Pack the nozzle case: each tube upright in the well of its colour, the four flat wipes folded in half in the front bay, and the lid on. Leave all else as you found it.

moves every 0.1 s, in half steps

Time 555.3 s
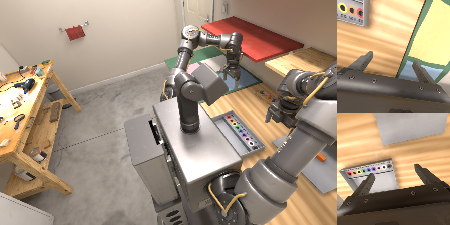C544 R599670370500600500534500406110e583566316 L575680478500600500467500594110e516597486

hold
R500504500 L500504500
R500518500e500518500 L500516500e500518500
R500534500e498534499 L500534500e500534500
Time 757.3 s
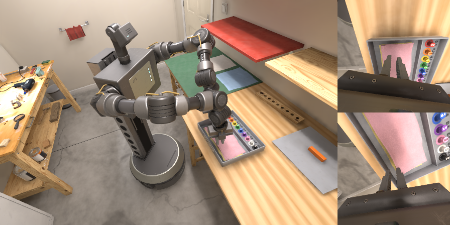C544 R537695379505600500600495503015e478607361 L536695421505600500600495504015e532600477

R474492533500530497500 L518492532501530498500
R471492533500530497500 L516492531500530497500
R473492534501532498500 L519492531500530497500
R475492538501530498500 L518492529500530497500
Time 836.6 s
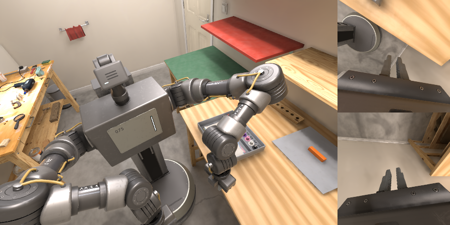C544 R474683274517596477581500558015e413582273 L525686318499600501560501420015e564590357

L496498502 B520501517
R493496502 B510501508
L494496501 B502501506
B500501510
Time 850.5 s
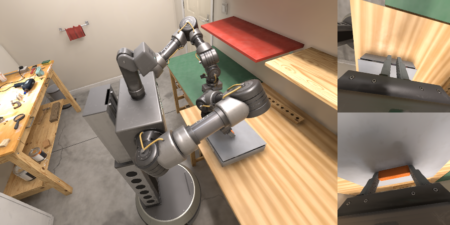C544 R555699399550585516469500595080e552601354 L540686450499600500595501530015e516590501

R497506500
R498506499
R498506499
hold
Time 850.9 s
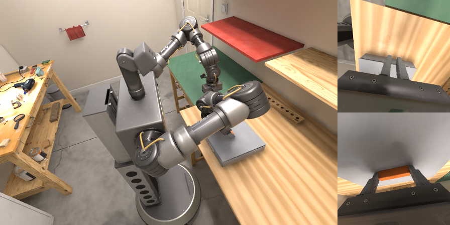C544 R555701400549585517469499595080e552602354 L540686450499600500595501530015e516590501

R501504498
R501504498
R501506498
R500498500500500500500
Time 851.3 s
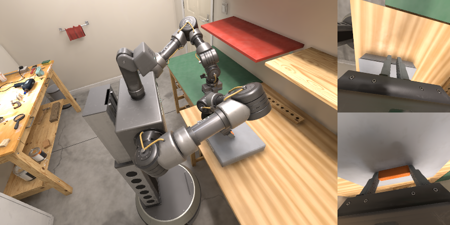C544 R555701400549585518469498595080e553603353 L540685450500600500595501530015e516590501

R500498500498500499500
R500498500
hold
hold
hold
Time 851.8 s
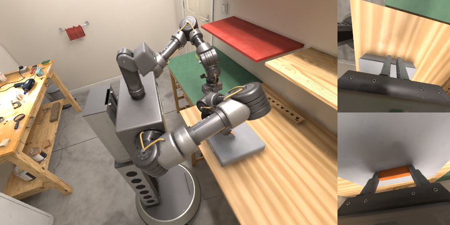C544 R555701399549585518469498595080e553603353 L540686450499600500595501530015e516590501

R500498500496500499500
hold
R500500497
hold
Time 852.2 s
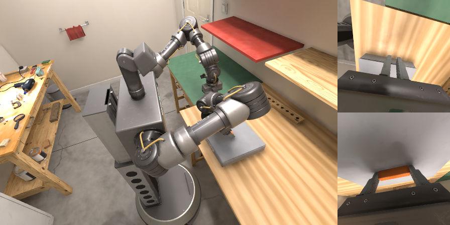C544 R555701399549585518469498595080e553603353 L540686450500600500595501530015e516590501

hold
hold
R501498496
hold
R501500498
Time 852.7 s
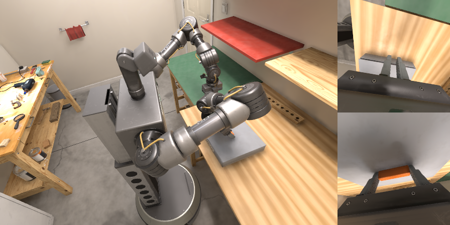C544 R555701399549585517469499595080e553603353 L540686450499600500595501530015e516590501

hold
hold
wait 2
R497500500
hold
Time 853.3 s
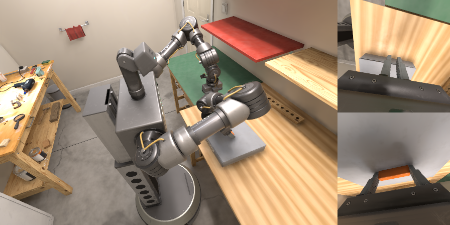C544 R556701399550585517469500595080e553603354 L540686450499600500595501530015e516590501

R498500499
R500500500
R500500500
R500500500
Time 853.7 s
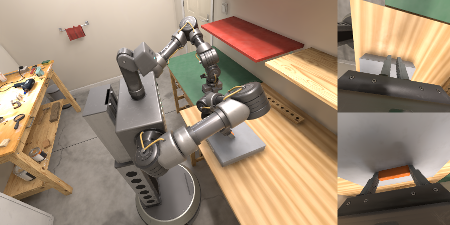C544 R556702399550585516469500595080e553603354 L540686450499600500595501530015e516590501

R498502499
hold
R498502499
R500504500
R500498500
hold
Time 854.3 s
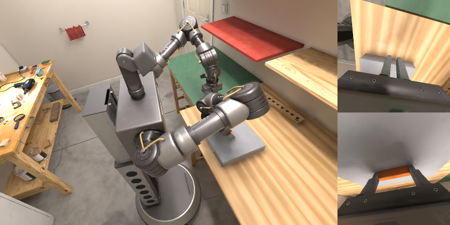C544 R555702399550585516469500595080e553603354 L540686450500600500595501530015e516590501

hold
hold
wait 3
R499504502
R497510500
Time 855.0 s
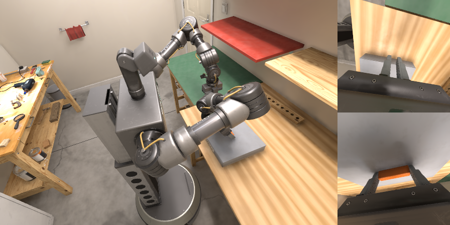C544 R556702399550585516469500595080e553603354 L540686450499600500595501530015e516590501

R498516499
R498520499
R498524499
R498526499
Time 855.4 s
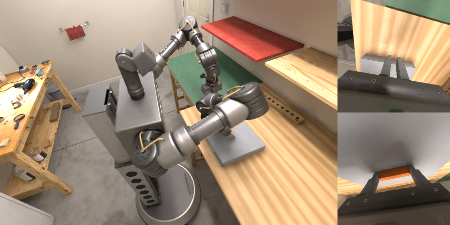C544 R556702399551584517469500595080e553604355 L539685450500600500595500530015e516590501

hold
hold
R498528499
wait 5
R498530499
R498532499
hold
hold
hold
R498528499
R498524499
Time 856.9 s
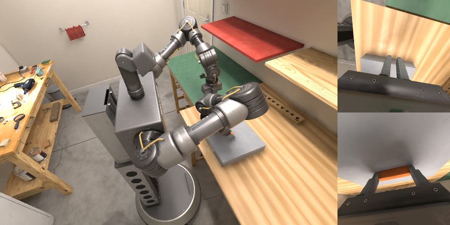C544 R556702399552584517469500595080e553604355 L539685450500600500595500530015e516590501

R498518499
R498514499
R498510499
R498508499
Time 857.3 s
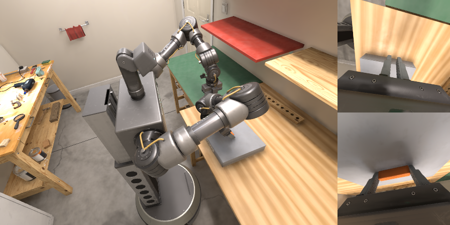C544 R556702399552584517469500595080e552604355 L540685450500600500595501530015e516590501

R498504499
hold
hold
hold
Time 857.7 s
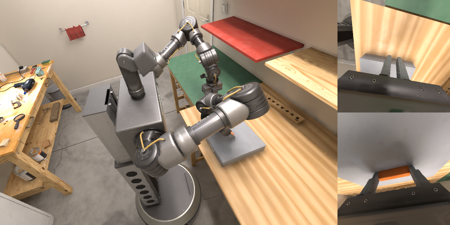C544 R556702399551584517468500595080e553604355 L540685450500600500595501530015e516590501

hold
R500498500500500500500
hold
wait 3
R500500500500500500530 L500500500500500500540
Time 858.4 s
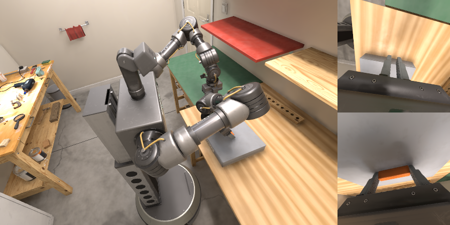C544 R556702399551584517469500595080e553604355 L540685450499600500595501530015e516590501

L500500500500500500540
L500500500500500500540
L500500500500500500540
L498502499500500500540
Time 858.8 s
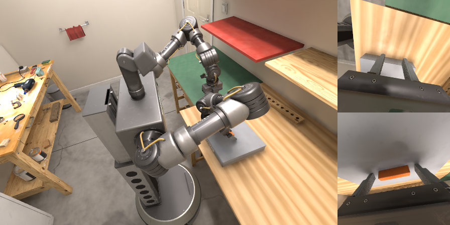C544 R556702399551584517469500595109e553604355 L540685450499600500595501530047e516590501

L498502499500500500540
L500500500500500500540
L500500500500500500534
L500500500
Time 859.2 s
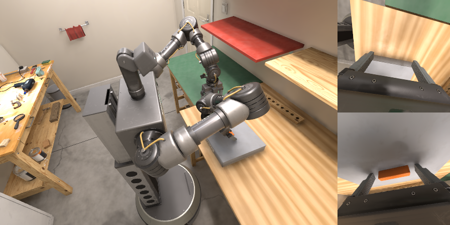C544 R556702399551584517469500595110e553604355 L540686450499600500595501530110e516590501

hold
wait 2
R498500499
R496498499499500502500 L499498502
R494492498 L496494502
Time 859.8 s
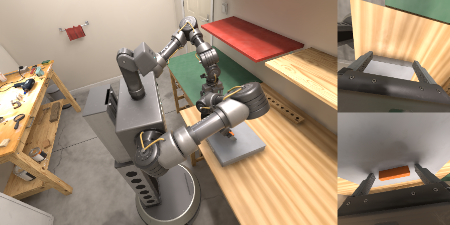C544 R555702399550585516469500595110e553604355 L540685451499600500595501530110e516590501

R492480497499500502500e489466501 L493490505
R491468495e480444502 L491488508
R489454491499500504500e479438488 L487482510
R488446486499500507500 L486478512
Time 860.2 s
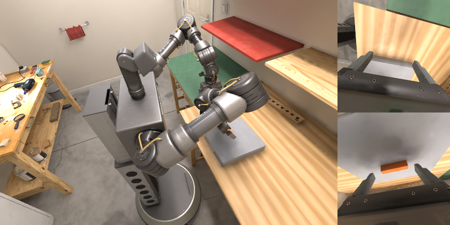C544 R553694398548586516469500595110e549594354 L538682452500600500595501530110e514588503

R494440475497502513500 L484476513
R498440468493502518500 L484476513
R501442467493502518500 L484476513
R498448470495502516500 L484478513
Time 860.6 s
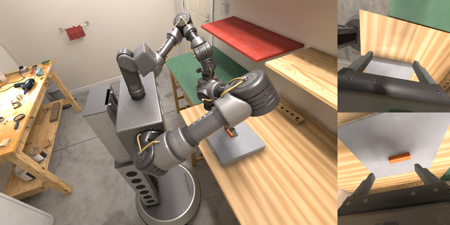C544 R553681391538592512470500595110e548583340 L534677455500600500595500530110e509585506

R499456476494502513500 L486482512
R499466482496502512500 L488486508
R502478488 L495492506
R502486491499500504500 L498494503
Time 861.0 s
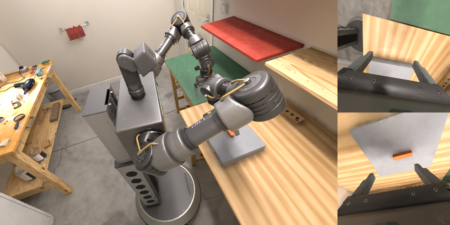C544 R552675388532594510471500596110e546579331 L532674457500600500595501530110e506584509

hold
hold
hold
hold
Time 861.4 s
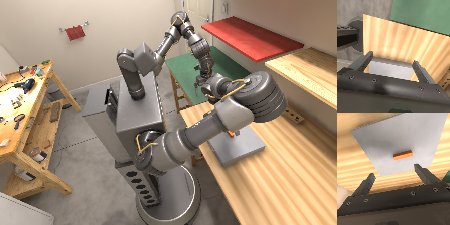C544 R553674387531595510471500596110e546578330 L532674457499600500595501530110e506583509

hold
hold
hold
hold
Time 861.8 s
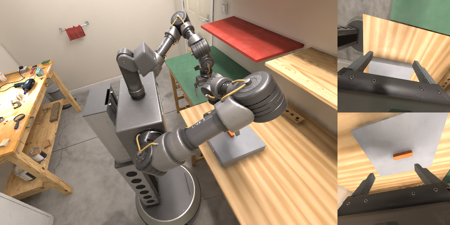C544 R553674387531595510471500596110e546578330 L532674457499600500595501530110e506583509

hold
hold
L500500500
done
